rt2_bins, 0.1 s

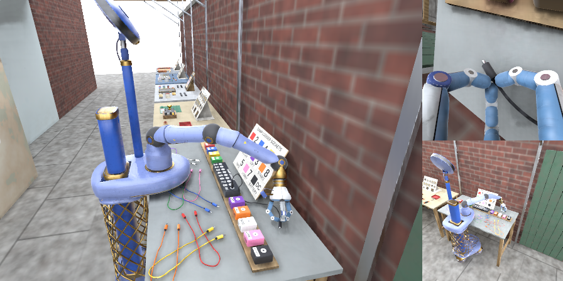R 556 -477 884, -14 -55 -82, 22 79 -57, 6, tips 0 -12 130, 12 6 131, -7 2 131. Base. Camera 112 -1262 1618, 17 91 -38, 98 -19 -2

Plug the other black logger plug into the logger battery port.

0 128 129 129 128 128 128 255 128 129 128 128 128 127 129 128 127 128 128 128
